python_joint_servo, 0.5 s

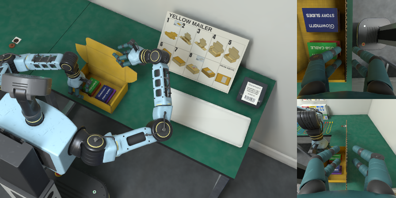R joints 72 43 -52 83 122 -74 37, 541 -81 278, 2 88 -47, 100 -2 0, 29, tips 18 -23 131, 19 22 131, -19 22 131, -19 -23 131. L joints 58 33 -63 117 72 -99 73, 388 50 72, -1 -17 -99, -100 3 1, 25, tips 18 21 131, 19 -20 131, -19 -20 131, -19 21 131. Torso joints 617. Base. Camera -386 -638 1692, 47 20 -86, 46 -89 4
right.servo_j([1.254, 0.746, -0.914, 1.455, 2.133, -1.295, 0.647])
right.gripper.move(0.029)
right.move_thumb(0.018, -0.023, 0.131)
right.move_index(0.019, 0.022, 0.131)
right.move_middle(-0.019, 0.022, 0.131)
right.move_ring(-0.019, -0.023, 0.131)
left.servo_j([1.004, 0.567, -1.104, 2.041, 1.250, -1.728, 1.280])
left.gripper.move(0.025)
left.move_thumb(0.018, 0.021, 0.131)
left.move_index(0.019, -0.020, 0.131)
left.move_middle(-0.019, -0.020, 0.131)
left.move_ring(-0.019, 0.021, 0.131)
torso.move(0.617)
base.move(0.000, 0.000, 0.000)

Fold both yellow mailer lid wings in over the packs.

right.servo_j([1.241, 0.731, -0.923, 1.470, 2.115, -1.262, 0.655])
right.gripper.move(0.028)
right.move_thumb(0.018, -0.020, 0.131)
right.move_index(0.019, 0.020, 0.131)
right.move_middle(-0.019, 0.020, 0.131)
right.move_ring(-0.019, -0.020, 0.131)
left.servo_j([0.999, 0.572, -1.105, 2.041, 1.246, -1.721, 1.276])
left.gripper.move(0.024)
left.move_thumb(0.019, 0.018, 0.131)
left.move_index(0.019, -0.018, 0.131)
left.move_middle(-0.019, -0.018, 0.131)
left.move_ring(-0.019, 0.019, 0.131)
